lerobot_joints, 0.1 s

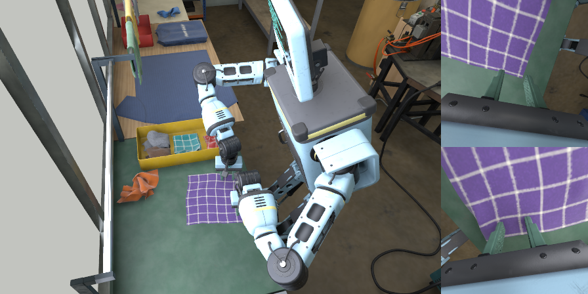R joints 111 14 -119 117 74 -65 27, 329 -34 15, 1 0 -100, 99 -16 1, 38. L joints 87 47 -89 136 65 -90 -5, 307 167 54, 0 0 -100, -100 7 0, 38. Torso joints 444. Base. Camera 522 714 1086, -14 -65 -75, -98 19 2
{"right_j1.pos": 111.3, "right_j2.pos": 13.8, "right_j3.pos": -119.0, "right_j4.pos": 117.3, "right_j5.pos": 74.3, "right_j6.pos": -64.6, "right_j7.pos": 26.7, "right_grip.pos": 35, "left_j1.pos": 86.6, "left_j2.pos": 46.6, "left_j3.pos": -89.3, "left_j4.pos": 136.4, "left_j5.pos": 64.8, "left_j6.pos": -90.5, "left_j7.pos": -4.7, "left_grip.pos": 34, "t1.pos": 444.4, "forward.pos": 0.0, "left.pos": 0.0, "turn_left.pos": 0.0}

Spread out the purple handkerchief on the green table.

{"right_j1.pos": 111.2, "right_j2.pos": 13.5, "right_j3.pos": -118.9, "right_j4.pos": 117.9, "right_j5.pos": 73.9, "right_j6.pos": -64.9, "right_j7.pos": 27.8, "right_grip.pos": 27, "left_j1.pos": 86.6, "left_j2.pos": 46.6, "left_j3.pos": -89.3, "left_j4.pos": 136.4, "left_j5.pos": 64.8, "left_j6.pos": -90.5, "left_j7.pos": -4.7, "left_grip.pos": 34, "t1.pos": 444.4, "forward.pos": -0.1, "left.pos": 0.1, "turn_left.pos": 0.0}
